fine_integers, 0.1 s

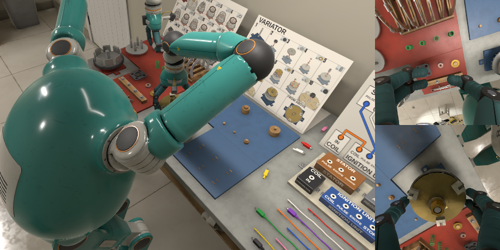R 335 -3 959, 0 0 -100, -85 53 0, 106, tips 0 -63 146, 12 61 147, -12 61 147. L 418 244 1029, 0 0 -100, -31 -95 0, 32, tips 0 25 130, 12 -24 131, -12 -24 131. Base. Camera -118 -645 1644, 44 55 -71, 80 -60 4
33541,-305,95905,15225,-27464,14,10630,0,-6288,14577,1152,6051,14691,-1151,6053,14711,41782,24387,102934,30988,-4982,27,3170,0,2491,12966,1152,-2365,13065,-1151,-2413,13060,0,0,0

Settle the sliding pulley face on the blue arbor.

33542,-305,98305,15224,-27473,13,11515,0,-6788,14577,1151,6551,14691,-1152,6653,14711,41763,24383,102953,30988,-4982,32,3180,0,2527,12978,1151,-2374,13056,-1152,-2362,13050,-9,11,0
